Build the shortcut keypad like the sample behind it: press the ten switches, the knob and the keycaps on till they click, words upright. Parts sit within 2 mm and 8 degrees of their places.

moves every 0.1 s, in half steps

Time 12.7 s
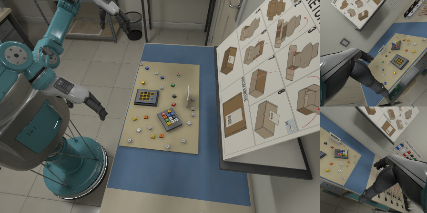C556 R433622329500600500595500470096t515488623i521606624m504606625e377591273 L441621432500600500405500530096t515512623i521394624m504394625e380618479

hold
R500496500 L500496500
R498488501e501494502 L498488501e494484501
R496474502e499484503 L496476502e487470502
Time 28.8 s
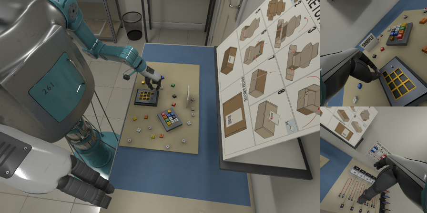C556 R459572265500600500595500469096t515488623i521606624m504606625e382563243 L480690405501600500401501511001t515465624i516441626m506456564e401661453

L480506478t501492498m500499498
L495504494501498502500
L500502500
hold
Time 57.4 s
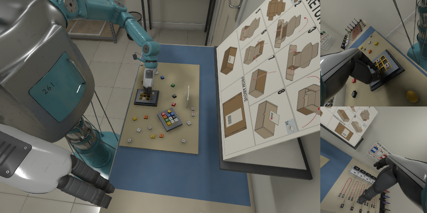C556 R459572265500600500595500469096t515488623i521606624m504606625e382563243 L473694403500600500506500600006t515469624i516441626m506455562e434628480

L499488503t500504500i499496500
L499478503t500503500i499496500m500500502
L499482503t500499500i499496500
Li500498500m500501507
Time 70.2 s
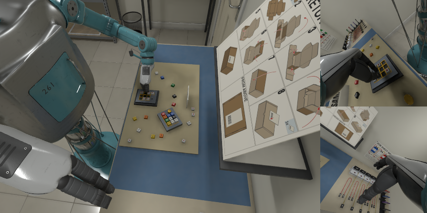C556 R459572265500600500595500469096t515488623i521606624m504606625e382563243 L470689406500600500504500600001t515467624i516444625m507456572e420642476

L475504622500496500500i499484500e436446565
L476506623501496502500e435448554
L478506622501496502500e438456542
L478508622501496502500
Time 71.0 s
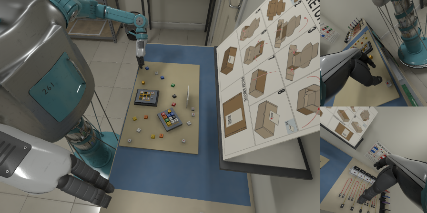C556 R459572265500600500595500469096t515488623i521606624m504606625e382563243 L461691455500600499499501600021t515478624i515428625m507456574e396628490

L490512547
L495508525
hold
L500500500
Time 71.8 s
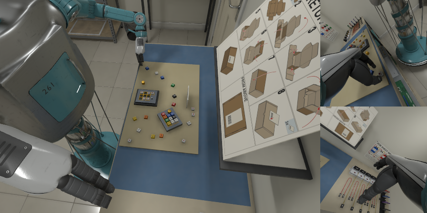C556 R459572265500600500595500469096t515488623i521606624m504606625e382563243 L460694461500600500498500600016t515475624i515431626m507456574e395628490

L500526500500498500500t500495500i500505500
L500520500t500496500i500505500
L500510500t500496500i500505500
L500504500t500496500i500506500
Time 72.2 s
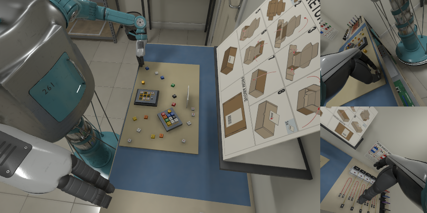C556 R459572265500600500595500469096t515488623i521606624m504606625e382563243 L460698461500600500497500600008t515469624i515437626m507456574e395630489

L500502500t500496500i501506500
Lt500495500i501506500
Lt499498500i500503500
Lt500496498i500505498m500500499
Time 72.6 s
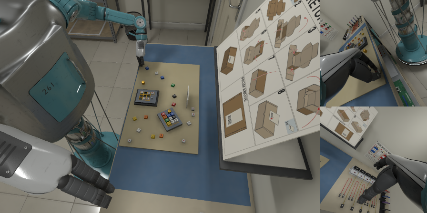C556 R459572265500600500595500469096t515488623i521606624m504606625e382563243 L460698461500600500497500600003t515467625i516441626m507456574e395630489

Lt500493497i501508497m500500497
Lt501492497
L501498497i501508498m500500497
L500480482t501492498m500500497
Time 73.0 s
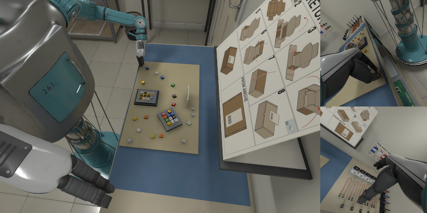C556 R459572265500600500595500469096t515488623i521606624m504606625e382563243 L460698461500600500497500600002t515466624i516442626m507456571e395630489

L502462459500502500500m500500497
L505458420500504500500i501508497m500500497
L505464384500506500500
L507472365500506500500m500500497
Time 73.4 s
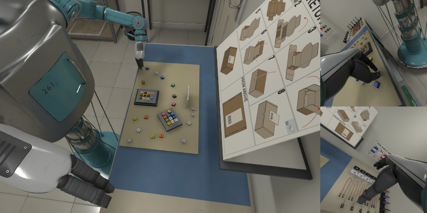C556 R459572265500600500595500469096t515488623i521606624m504606625e382563243 L460690446500600501499499600000t516462623i517448624m507456568e397629490

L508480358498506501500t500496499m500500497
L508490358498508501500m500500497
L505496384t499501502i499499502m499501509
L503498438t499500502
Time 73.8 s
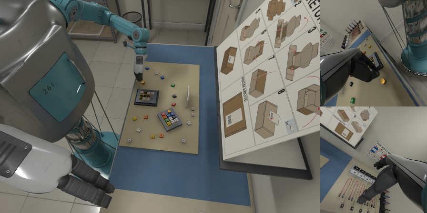C556 R459572265500600500595500469096t515488623i521606624m504606625e382563243 L461688418499600501504499600000t516461623i517448624m507457567e410634485

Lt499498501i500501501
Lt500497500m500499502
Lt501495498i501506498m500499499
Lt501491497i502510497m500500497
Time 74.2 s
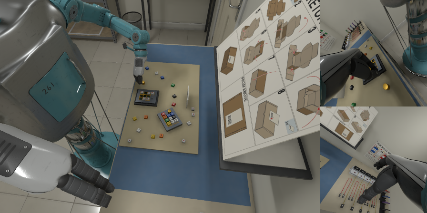C556 R459572265500600500595500469096t515488623i521606624m504606625e382563243 L461688416500600500504500600000t515460625i516448626m506457574e411635484

L500500500t500493498i501508498m500500497
L499500503501500502500t500496499i500504499m500500497
L505496524501500515500t501499499i500500499m500500499
L513492549503498532500t500506500i499492501m500500502
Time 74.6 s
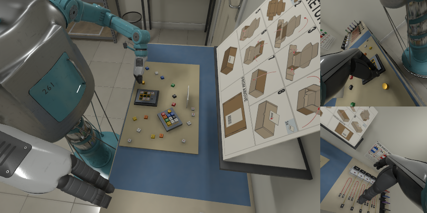C556 R459572265500600500595500469096t515488623i521606624m504606625e382563243 L461687418495600501504500600000t515461625i517449625m506456571e412635485

L520498581501496551500t500510500i498486501m500500504
L525508604502496566500t500509500i498483501
L524512607500496567500i499489500
L521514592500496558500i500497499
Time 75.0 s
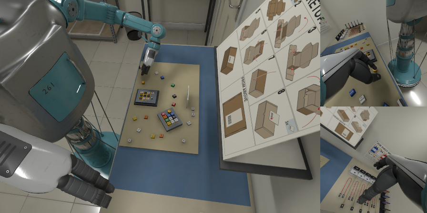C556 R459572265500600500595500469096t515488623i521606624m504606625e382563243 L465688437455589500501500600009t515470624i515435626m506456575e424632482

L515518580501498551500
L512520570501500547500
L510522560502500539500e580500440
L508518543503500530500e572492447
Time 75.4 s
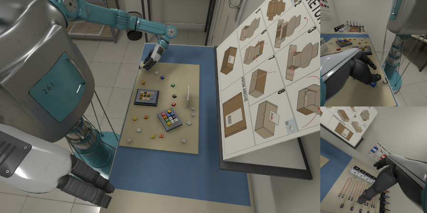C556 R459572265500600500595500469096t515488623i521606624m504606625e382563243 L466691452428569498498502600009t515471624i515436626m506456575e439634471

L504508522
L501504506503502505500
hold
hold
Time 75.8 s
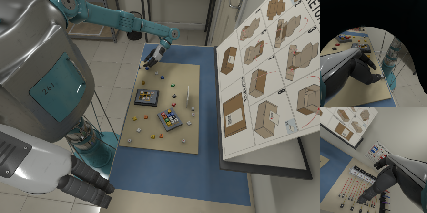C556 R459572265500600500595500469096t515488623i521606624m504606625e382563243 L467692455423564499498500600009t515471624i515436626m506456575e445633467

hold
L485516501
L470532499501498497500
L468536498
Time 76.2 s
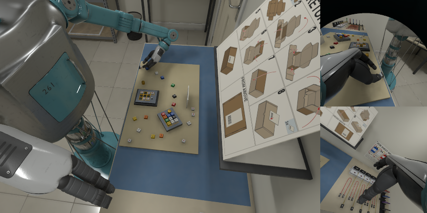C556 R459572265500600500595500469096t515488623i521606624m504606625e382563243 L464695455423564499498500600009t515471624i515436626m506456575e442635468

L475528499
L484518499
L491512500
hold
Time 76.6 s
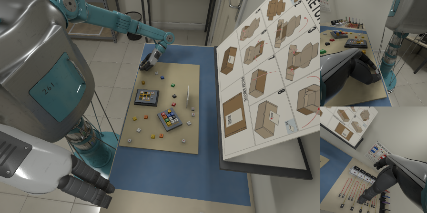C556 R459572265500600500595500469096t515488623i521606624m504606625e382563243 L460699455424565499498500600009t516471624i515436626m506456575e439636469

hold
Lt499497500i500503500
Lt499495500i500505500
Lt499494500i500506500
Lt499494500i500507500
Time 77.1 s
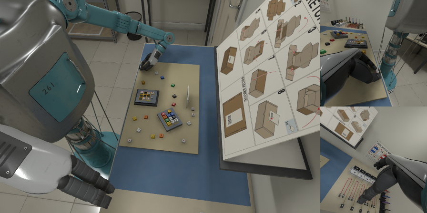C556 R459572265500600500595500469096t515488623i521606624m504606625e382563243 L460699455424565498498500600005t516468625i516438626m506456575e439636469

L496504502t499494499i501508499
Lt499494500i501509499
Lt500497499i501507498
Lt500493498i502510497m500500498
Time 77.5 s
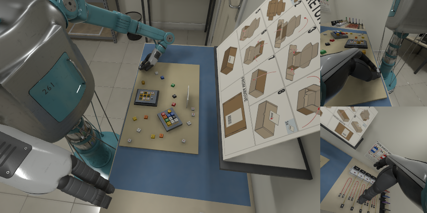C556 R459572265500600500595500469096t515488623i521606624m504606625e382563243 L460699455424565498498500600001t516465625i516441627m506456575e439636469

Lt500492497i502512496m500500497
Li502511496m500500497
Li501510496m500500497
Lm500500497
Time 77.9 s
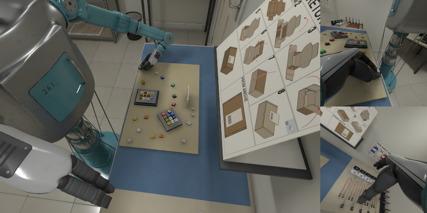C556 R459572265500600500595500469096t515488623i521606624m504606625e382563243 L460699455424565498498500600000t516465625i516443626m506456571e439636470

hold
Lm500500497
L500502500
L504500500m500500497
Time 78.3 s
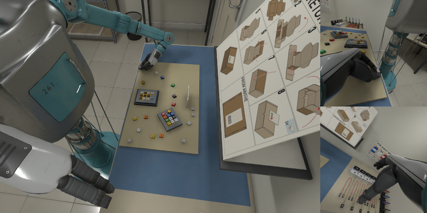C556 R459572265500600500595500469096t515488623i521606624m504606625e382563243 L460699455424565499498500600001t516465625i516443626m506456568e439637469

L508500498
L511498495m500500497
L513496489t499494498i501506498
L511496486t500495499i501505499m500500499
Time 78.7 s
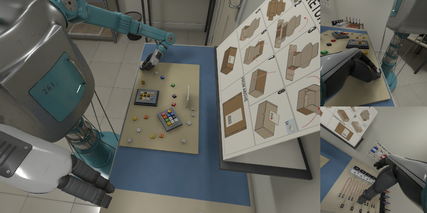C556 R459572265500600500595500469096t515488623i521606624m504606625e382563243 L462699453424565498498500600001t516466625i516443626m506456565e441636468

L510496479t500494498m500500501
L510496475m500500502
L509494473m500500503
L507492474
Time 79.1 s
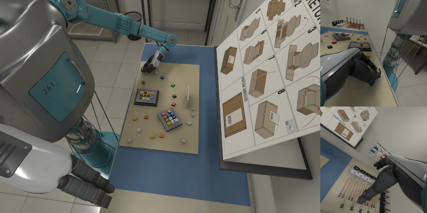C556 R459572265500600500595500469096t515488623i521606624m504606625e382563243 L464698448424565499498500600001t516465624i516442626m506456567e442637467

L505494478
L504496485
hold
hold
hold
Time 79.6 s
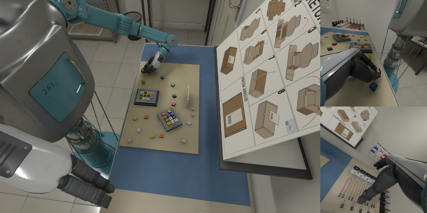C556 R459572265500600500595500469096t515488623i521606624m504606625e382563243 L465697445424565499498500600001t516465624i516442626m506456568e441637466

L500494500501500493500
L499486498501500484500
L499482498500500473500
L498480496500500464500
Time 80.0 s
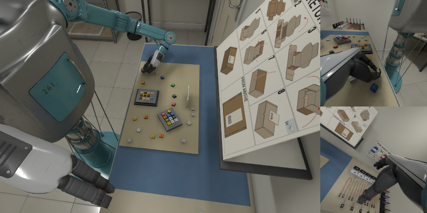C556 R459572265500600500595500469096t515488623i521606624m504606625e382563243 L465695445431573499498499600001t516465624i516442626m506456568e436636473

L497480495500500455500
L496480493499498449500
L495484494500498446500i501507498
L494486492499500445500t501493498i501508497m500500499e437436558
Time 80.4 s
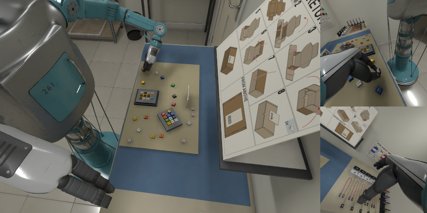C556 R459572265500600500595500469096t515488623i521606624m504606625e382563243 L466692444461592500497499600001t516465624i516442626m506456568e423627486

L494488492501500444500t501492498i501509497m500500498e439440548
L495492489501500444500t501491497m500500497e429464533
L493496490499500445500t501493498i501506498
L493500495499500445500t501495499i501505499m501500500
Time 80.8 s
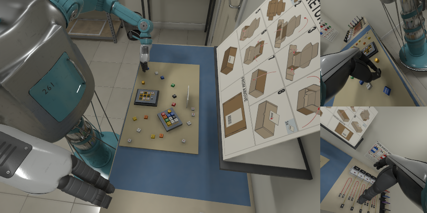C556 R459572265500600500595500469096t515488623i521606624m504606625e382563243 L466690441501600500498500600001t516465624i516443626m506456565e408619494

L494504496501500444500m500500502
L493506495502500445500t500495499
L495510494503500447500
L495514494501500453500
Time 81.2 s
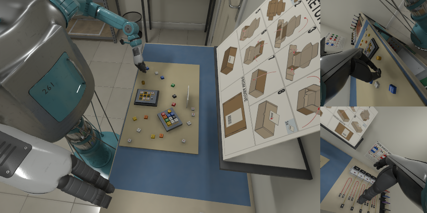C556 R459572265500600500595500469096t515488623i521606624m504606625e382563243 L467691441540592501498500600001t516465625i516442626m506456567e388625491

L497518495501500462500
L498522496500500469500
L498522496501500479500
L499520498501500488500
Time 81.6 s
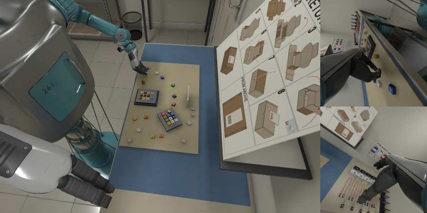C556 R459572265500600500595500469096t515488623i521606624m504606625e382563243 L467695440560580501498500600001t516465625i516442626m506456567e377630485

L499516498
L500512500
L498508501
hold
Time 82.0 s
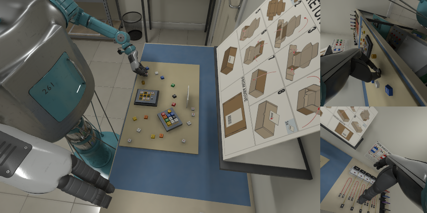C556 R459572265500600500595500469096t515488623i521606624m504606625e382563243 L467697440562579502498500600001t516465625i516442626m506456567e377632484

L500502500
hold
hold
hold
Lt500497499i500503499
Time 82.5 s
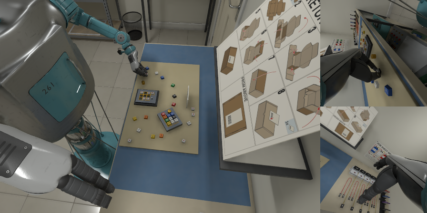C556 R459572265500600500595500469096t515488623i521606624m504606625e382563243 L467697440562579501498500600001t516465625i516442626m506456567e377632484

Lt500500499i500501500
Lt500501500i500499500
Lt500502500i500498500
Lt500502500i500497499
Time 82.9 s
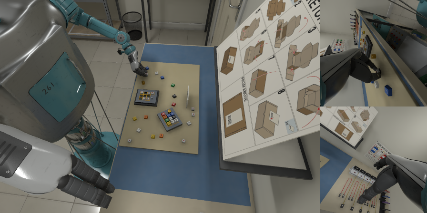C556 R459572265500600500595500469096t515488623i521606624m504606625e382563243 L467697440562579501498500600004t516467625i516441626m506456567e377632484

Lt500503500i500497500
Lt500501500i499496500m500500501
Lt500499500i500498500m500501503
Li500500499m500502504
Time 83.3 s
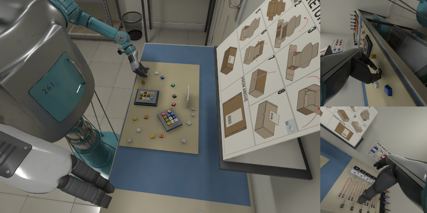C556 R459572265500600500595500469096t515488623i521606624m504606625e382563243 L467697440562579501498500600007t516469625i516438626m506456569e377632484

Lt499498500m500501504
hold
Li499500500m500500502
Lm500499502
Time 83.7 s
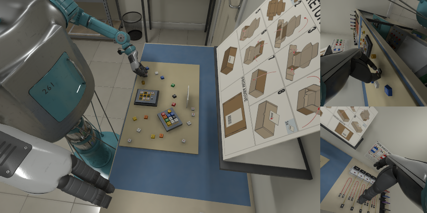C556 R459572265500600500595500469096t515488623i521606624m504606625e382563243 L467697440562579501498500600004t515467625i516439625m506457573e377632484

Li500501500
L500496500
L500488500
L500478500
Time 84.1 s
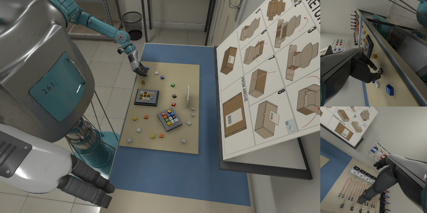C556 R459572265500600500595500469096t515488623i521606624m504606625e382563243 L467696440562579501498500600004t515467625i516439625m506456574e377631484

L500470500
L500470500
L500484500
L500496500
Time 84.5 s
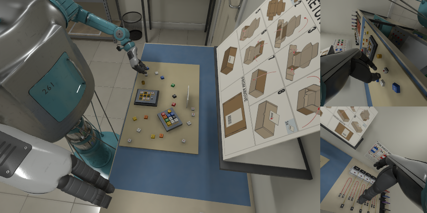C556 R459572265500600500595500469096t515488623i521606624m504606625e382563243 L467691440561579501498500600004t515467625i516440625m506456574e376629486

hold
hold
L502492499499500512500t500505500i499495500
L504486500499500525500t500511500i499489500
L509488500498500546500
